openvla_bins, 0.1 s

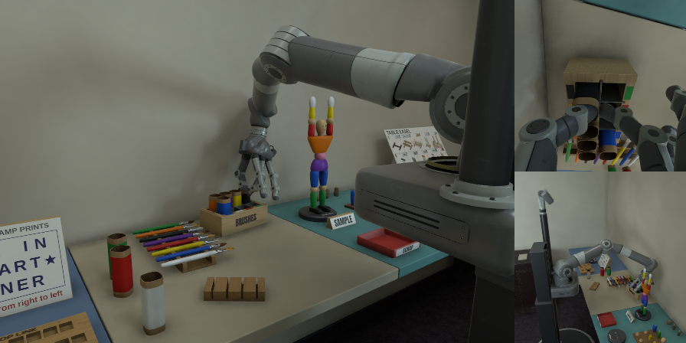R -29 58 1190, -17 98 -3, 70 10 -71, 0, tips 0 -16 175, 30 95 176, 0 8 177, -30 101 175. Base. Camera 403, 0 -98 -20

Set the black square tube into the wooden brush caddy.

128 128 128 128 128 128 8 128 128 128 128 128 128 128 128 128 128 126 129 128 128 128
